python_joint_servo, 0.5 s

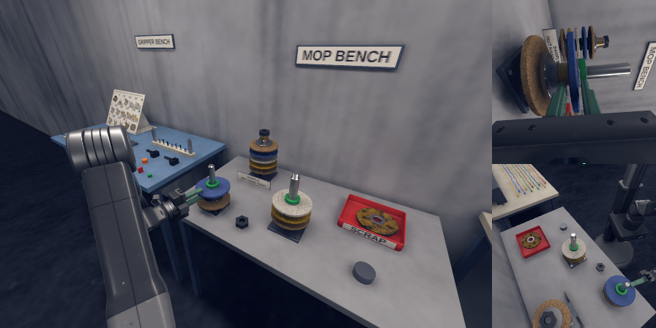R joints 7 52 85 78 -79 48, 564 -292 106, 16 -99 0, 0 0 100, 21. Torso joints 346. Camera -94 -54 633, 71 -51 -50, -58 -81 0
arm.servo_j([0.123, 0.913, 1.478, 1.361, -1.381, 0.844])
arm.gripper.move(0.021)
torso.move(0.346)

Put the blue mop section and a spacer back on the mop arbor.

arm.servo_j([0.134, 0.902, 1.472, 1.356, -1.367, 0.831])
arm.gripper.move(0.000)
